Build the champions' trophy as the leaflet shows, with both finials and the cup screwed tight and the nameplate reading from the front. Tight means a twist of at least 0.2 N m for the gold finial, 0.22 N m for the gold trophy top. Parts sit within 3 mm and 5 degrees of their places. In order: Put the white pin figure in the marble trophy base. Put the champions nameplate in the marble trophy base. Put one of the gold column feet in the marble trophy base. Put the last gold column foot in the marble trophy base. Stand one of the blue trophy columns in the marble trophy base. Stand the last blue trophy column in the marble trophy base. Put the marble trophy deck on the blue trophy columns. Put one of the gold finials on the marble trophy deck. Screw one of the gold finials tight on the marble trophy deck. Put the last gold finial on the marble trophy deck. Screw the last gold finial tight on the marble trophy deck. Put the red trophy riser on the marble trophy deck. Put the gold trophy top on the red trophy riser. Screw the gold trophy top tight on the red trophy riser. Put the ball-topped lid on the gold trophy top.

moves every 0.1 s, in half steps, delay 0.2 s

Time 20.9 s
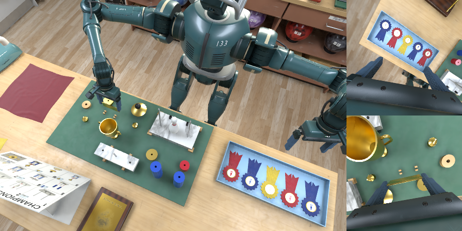C564 R425724378492598481409500541089e413656460 L613676308498598480400500508110e660660367

R604478509
R605486494e510462427
R608494483e517454408
R608498475500498500500
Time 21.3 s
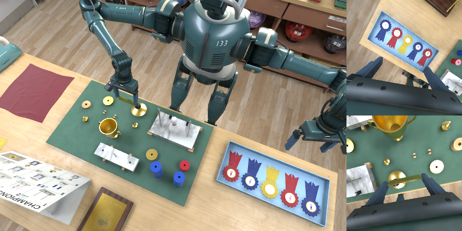C564 R448716382491598481409500542089e413653457 L613676308498598480400500508110e660660367

R606500469
R604500466
R604500466e557474389
R607500466e567474394
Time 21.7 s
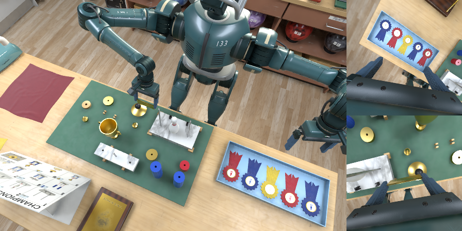C564 R468715377491598481409499541089e419644434 L613676308498598480400500508110e660660367

R604500466e575482402
R601506468e576492411
R593514471e575502421
R571526478e559512440
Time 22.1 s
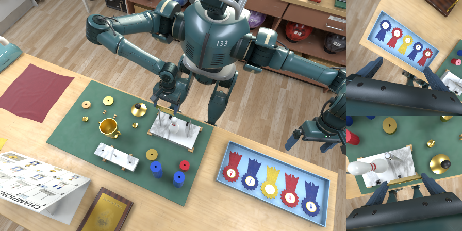C564 R493715368490598481409499541089e432639411 L613676308498598480400500508110e660660367

R545534485 L500500500
R519530492
R503518498500500500500
hold
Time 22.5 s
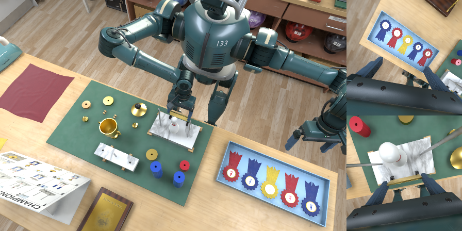C564 R507721363491598481409499541089e445641397 L613676308498598480400500508110e660660367

R500502500
hold
hold
R497500499496500491500
R496502498494500483500
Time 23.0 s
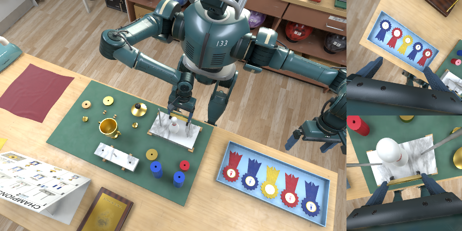C564 R507723363491598481409499541089e446642396 L613676308498598480400500508110e660660367

R497506499496500486500
R500508500498500494500
R500508500
R500508500
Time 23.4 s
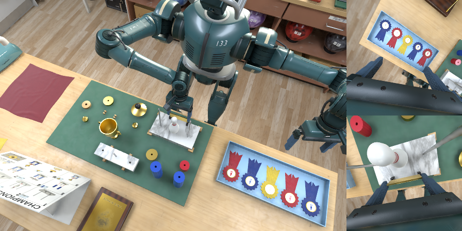C564 R506723363499598478409508541089e441645399 L613676308498598480400500508110e660660367

R497506502
hold
R497502499502500506500
R500502500505500511500
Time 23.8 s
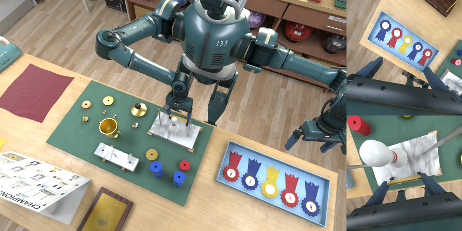C564 R506725363499598478409509541089e441646399 L613676308498598480400500508110e660660367

R502504499503500512500
R502506499504500509500
R502508499
R500508500501500502500
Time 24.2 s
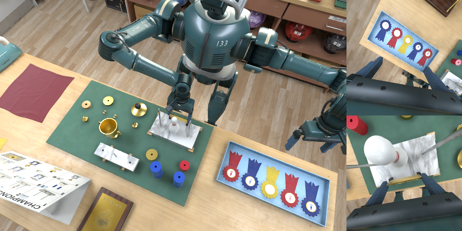C564 R506726363493598480409502541089e444645396 L613676308498598480400500508110e660660367

hold
hold
R500510500
R500520500
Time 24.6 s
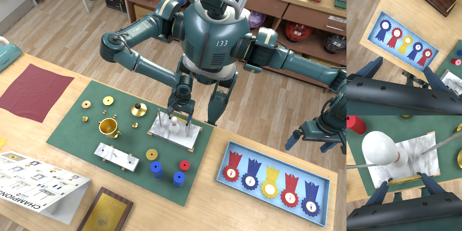C564 R507727363491598481409500541089e446645395 L613676308498598480400500508110e660660367

R500518500
R500510500500500500515
hold
hold
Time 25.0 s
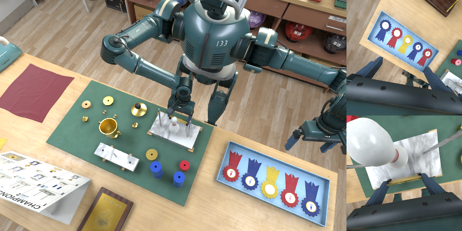C564 R507730363491598481409500541090e446647394 L613676308498598480400500508110e660660367

hold
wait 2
R500474500
R497450502498498501500e495466515
R478450507498492501500e481464529
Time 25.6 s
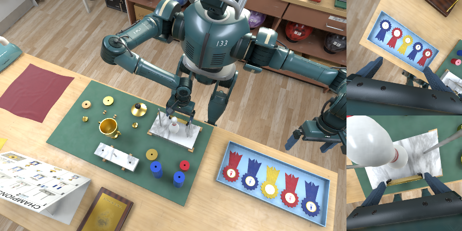C564 R507730363491598481409500541104e446647394 L613676308498598480400500508110e660660367

R455466512496482500466
R430482517492462503500
R410492520488446503500
R409498521487438501500
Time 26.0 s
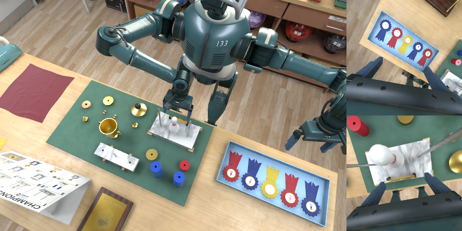C564 R502721364492597479406500535102e441641401 L614676308498598480400500508110e660660367

R414502522486432500500e415526629
R422504519484430498500e429530637
R428504518484432498500
R435504518485436495500
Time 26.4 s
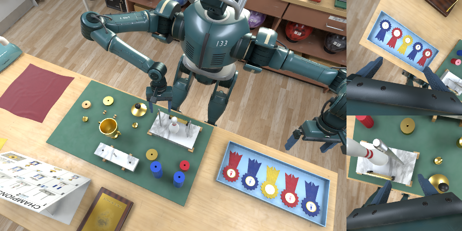C564 R486720369501595470400501498071e422645425 L613676308498598480400500508110e660660367

R440504518487438494500
R443504518488438493500
R444504517490438492500
R445506519491438489500
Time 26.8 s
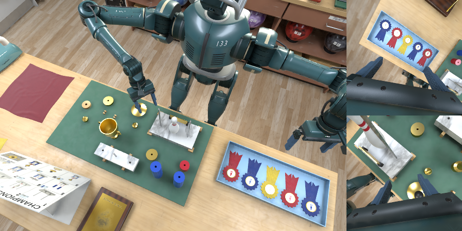C564 R471721373521591464413501450070e413654452 L613676308498598480400500508110e660660367

R443508523491436489500
R440508525492432488500
R435510525494430487500
R430512528495426484500
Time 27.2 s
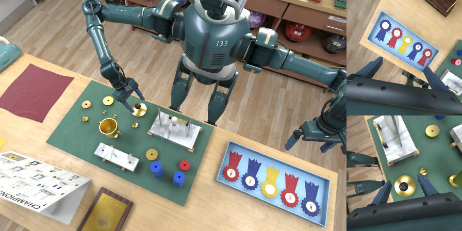C564 R459722378543586473444501417070e413661463 L613676308498598480400500508110e660660367

R424514533498424482500
R417516534502426484500e501500432
R413518535503428486500e505500423
R407516534504434488500
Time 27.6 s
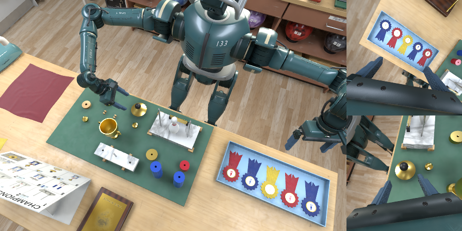C564 R444724384561580497494500400070e412663457 L613676308498598480400500508110e660660367

R412518533505442490500
R425516527505456492500
R444510520505470497500
R472506511503484501500
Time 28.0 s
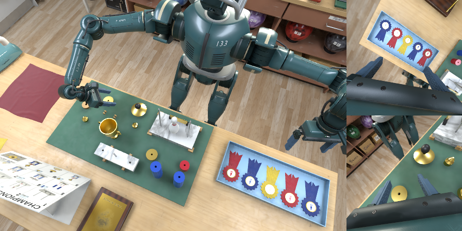C564 R425728392563572530543500410070e414665441 L613676308498598480400500508110e660660367

hold
hold
hold
R501526502
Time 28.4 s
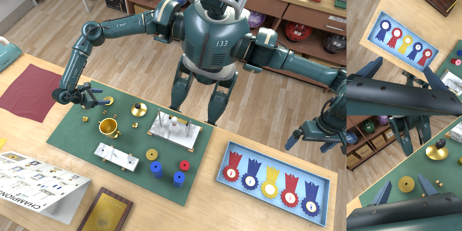C564 R415729396559569542559500419070e415667435 L613676308498598480400500508110e660660367

R505552504501500502500
R508556505
R508544505
R504526502499500503500
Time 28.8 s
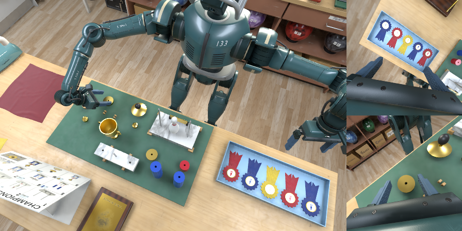C564 R416735397558569543559501419070e415669435 L613676308498598480400500508110e660660367

hold
hold
R498500501500500500460
R498500501500500500460
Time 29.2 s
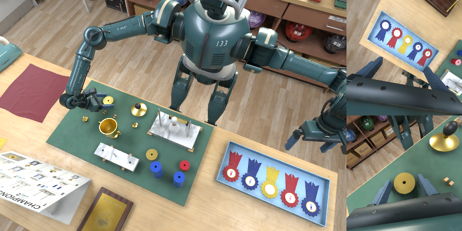C564 R417741397557570543559501419070e416671434 L613676308498598480400500508110e660660367

R500500500500500500460
R500500500500500500460
R500500500500500500490
R500500500500500500490
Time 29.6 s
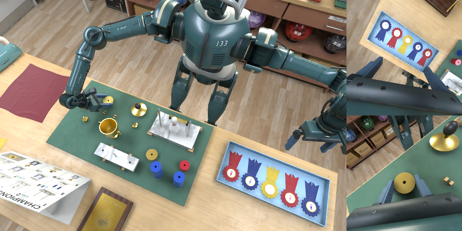C564 R417741397557570543559501419053e416671434 L613676308498598480400500508110e660660367

R500500500500500500490
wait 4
R504470500e497480509
R508438497500502500500e493464514
R521418489500512500500
R536412482500524500500
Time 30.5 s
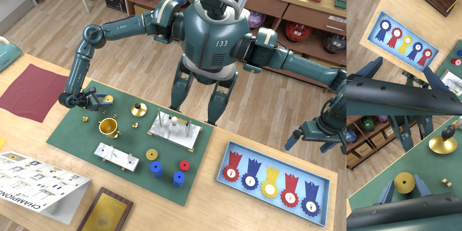C564 R417739397557570543559502419053e415670435 L613676308498598480400500508110e660660367

R545412478499532498500
R550414475501538497500
R553418471501544497500
R551422469500546500500
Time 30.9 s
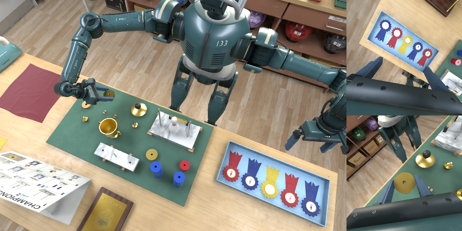C564 R425718393564570531542501409053e413662443 L613676308498598480400500508110e660660367

R550422470500548500500
R548424471499550498500e500482552
R548426471499552498500
R545426471501552497500
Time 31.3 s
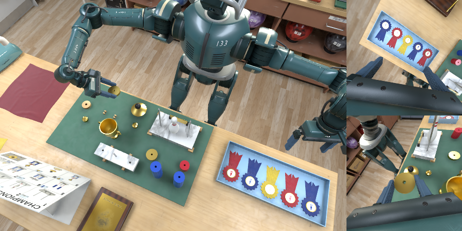C564 R435703387570571510513501401053e413658453 L613676308498598480400500508110e660660367

R547428470501554497500
R549432468500554500500
R552438466500552500500
R557446463500552500500
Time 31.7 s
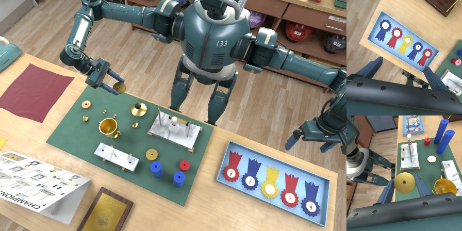C564 R447686379568570478469501405053e413656463 L613676308498598480400500508110e660660367

R565458460499552498500
R572470460499552498500
R575482458500552500500e504462481
R577492457500548500500e508448464
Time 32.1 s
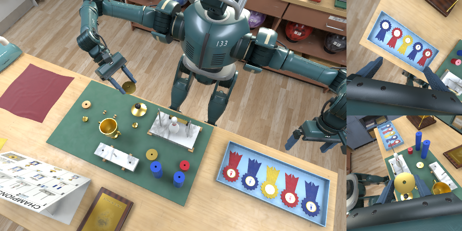C564 R460675371555570454435500424053e414654467 L613676308498598480400500508110e659660367

R577504457500544500500e511440450
R575514461500542500500
R564528466500538500500
R549542473500530500500
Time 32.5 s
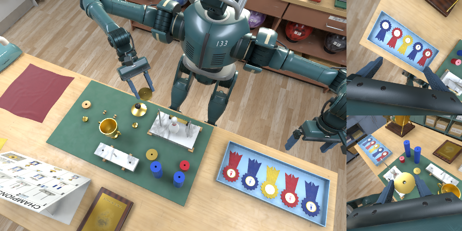C564 R476674361535570438413500450053e416644459 L613676308498598480400500508110e660660367

R530552483499524498500
R513552491499518498500
R505538497500510500500
R502520499
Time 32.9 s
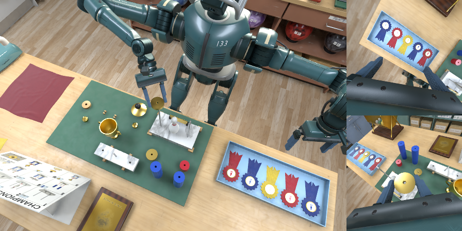C564 R485681356523570432405500468053e420634446 L613676308498598480400500508110e660660367

R500508500
hold
hold
R499506498501500497500e503496501
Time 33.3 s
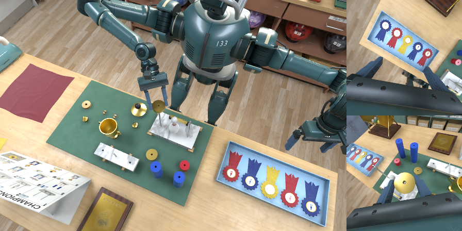C564 R486687356520570431404500472053e420634442 L613676308498598480400500508110e660660367

R499512498501502497500e501500497
R500514500
R500516500
R500516500
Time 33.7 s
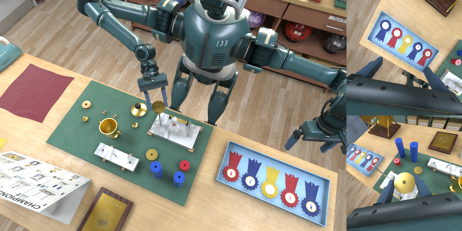C564 R486689356520570431404501473053e420634442 L613676308498598480400500508110e660660367

R500514500
R500514500
R500514500
hold
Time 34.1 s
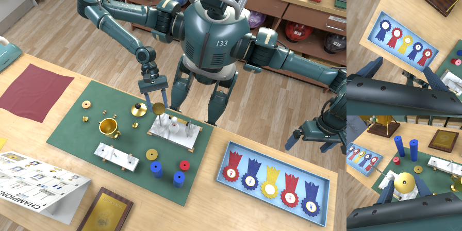C564 R486691356520570431404501473053e420636441 L613676308498598480400500508110e660660367

hold
hold
R500530500
R500560500e492528481
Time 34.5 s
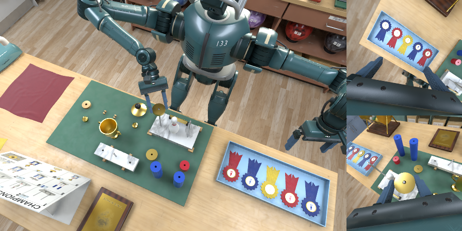C564 R486693356520570431404501473053e420637440 L613676308498598480400500508110e660660367

R500582500e491544472
R500586500e492554469
R500590500
R500590500e488584482
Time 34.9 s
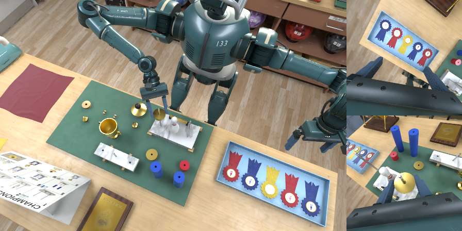C564 R486707356520570431404501473053e418643436 L613676308498598480400500508110e660660367

R500588500e490584488
R498582501e496572491
R501564502e498562497 Le499498498
R501548502
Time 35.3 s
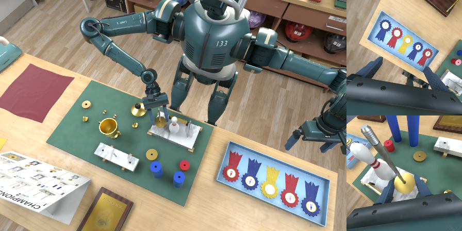C564 R486726356520570431404501473053e416659431 L613676308498598480400500508110e660660367

R500526500
R500510500500500500510
hold
hold
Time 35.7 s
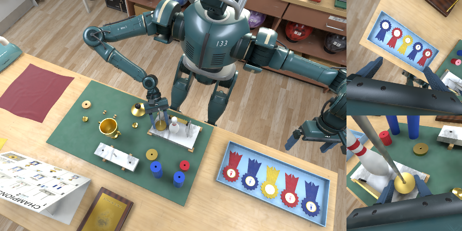C564 R486734356520570431404501473053e416669431 L613676308498598480400500508110e660660367

hold
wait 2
R494482520
R487460539
R479450545
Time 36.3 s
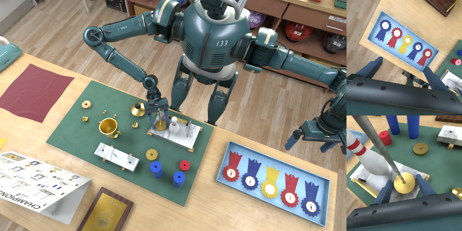C564 R486734356519570431404500473063e416669431 L613676308498598480400500508110e660660367

R472454535
R452464507e489468564
R430472481500500500507
R415480460e498484544
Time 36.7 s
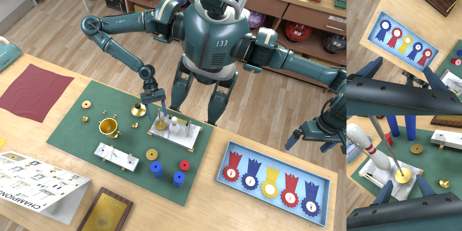C564 R483726363520570431404501473063e413664443 L613676308498598480400500508110e660660367

R413488447e500492522
R429490439e502486492
R456494436e503482467
R486496430e509482440
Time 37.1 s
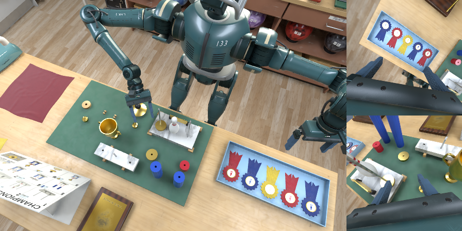C564 R465721357520570431404501473070e413660453 L613676308498598480400500508110e660660367

R512498426
R542500421
R560504420
R565516427e533508407
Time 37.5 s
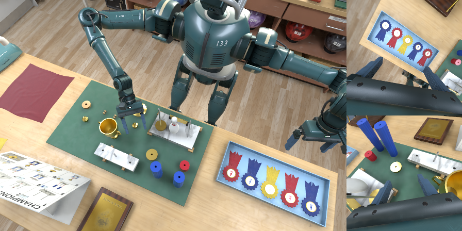C564 R460720342520570431404501473070e414656441 L613676308498598480400500508110e660660367

R556528440
R537542462
R520546480
R507532493
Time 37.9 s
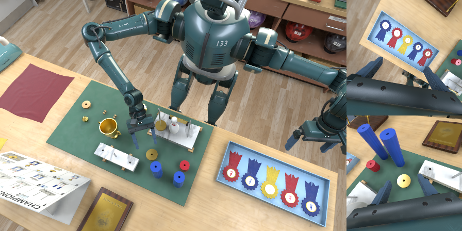C564 R472723326520570431404500473070e421658420 L613676308498598480400500508110e660660367

R503510498
hold
hold
R501528497498498501500
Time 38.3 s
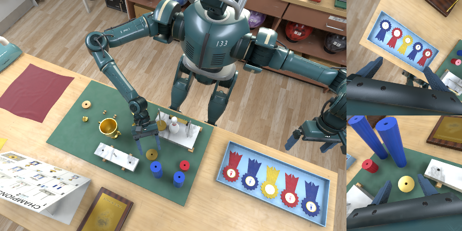C564 R475730323519570431404500473070e423663416 L613676308498598480400500508110e660660367

R502552492
R503556491e508534487
R502542492e510526486
R502524496e504514495
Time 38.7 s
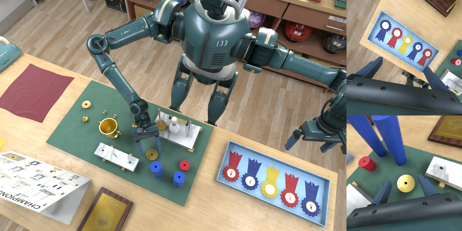C564 R475735323520570431404500472070e423668415 L613676308498598480400500508110e660660367

R500510500
hold
R500500500500500500460
R500500500500500500460
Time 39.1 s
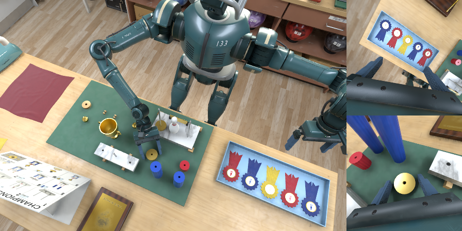C564 R475741321520569431404500472070e425671414 L613676308498598480400500508110e660660367

R500500500500500500460
R500500500500500500460
R500500500500500500490
R500500500500500500490
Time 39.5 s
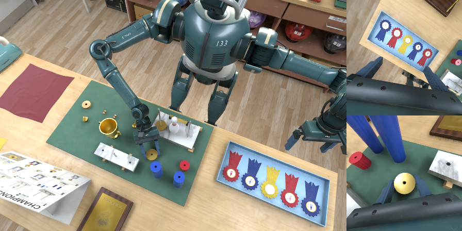C564 R475741321520569431404499472054e425671414 L613676308498598480400500508110e660660367

R500500500500500500490
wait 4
R500470500
R500436500
R497410499500508500500e495440508
R497400499500516500500e497438509
